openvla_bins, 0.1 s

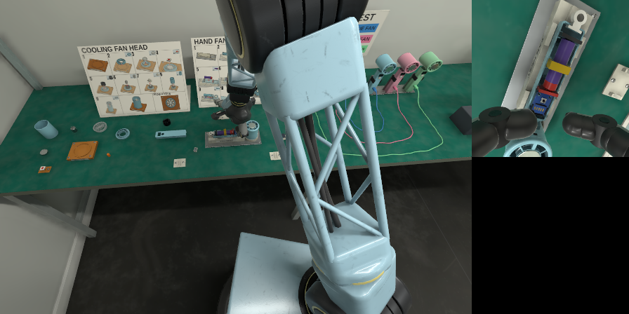R -2 -131 929, -7 34 94, -42 -87 28, 23, tips 0 -24 158, 30 125 157, 0 21 160, -30 123 158. Camera 796, 0 -55 -83

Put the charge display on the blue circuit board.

124 129 126 132 122 116 38 128 128 128 128 128 128 128 128 128 128 128 127
